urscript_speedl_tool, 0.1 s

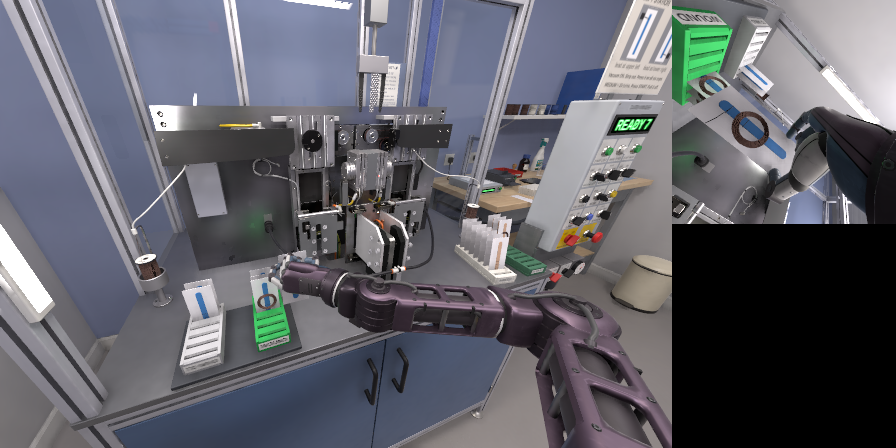R -89 284 408, -34 0 94, -94 0 -34, 31, tips 12 10 94, 12 69 95, 5 38 53, -8 35 48, -18 35 43. Base. Head -20 26. Camera 496, 0 44 90, 100 0 0

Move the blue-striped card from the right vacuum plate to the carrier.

speedl(in_tool([0.000, 0.000, 0.000, 0.00, 0.00, 0.00]), a=5)
rq_move(204)
set_thumb([0.000, 0.000, 0.000])
set_index([0.000, 0.000, 0.000])
set_middle([0.000, 0.000, 0.000])
set_ring([0.000, 0.000, 0.000])
set_little([0.000, 0.000, 0.000])
set_base([-0.013, 0.173, 0.00])
set_head([0.00, 0.00])
